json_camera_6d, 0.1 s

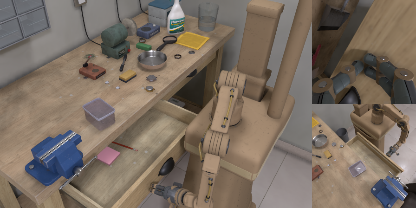R -6 319 1164, -70 -1 71, -64 -43 -64, 0, tips 0 -8 122, 10 6 123, -10 6 123. Camera 1007, -1 -78 -63
{"arm": {"position": [-0.006, 0.319, 1.164], "rotation": [-0.312, 0.903, -0.294, -0.640, -0.429, -0.637], "gripper": 0.000, "thumb": [0.000, -0.008, 0.122], "index": [0.010, 0.006, 0.123], "middle": [-0.010, 0.006, 0.123]}}

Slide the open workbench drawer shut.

{"arm": {"position": [-0.006, 0.319, 1.164], "rotation": [-0.312, 0.903, -0.294, -0.640, -0.429, -0.637], "gripper": 0.003, "thumb": [0.000, -0.010, 0.122], "index": [0.010, 0.008, 0.123], "middle": [-0.010, 0.008, 0.124]}}
